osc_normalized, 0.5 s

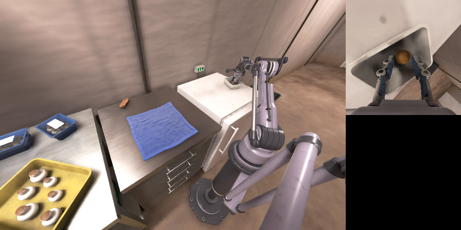R 373 -650 16, 20 -34 -92, 48 -78 39, 46. Camera 59 422 521, 52 -51 -69, -70 -72 0

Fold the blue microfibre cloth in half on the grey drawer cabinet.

[-0.014, 0.027, 0.109, 0.000, 0.000, 0.000, 0.14]
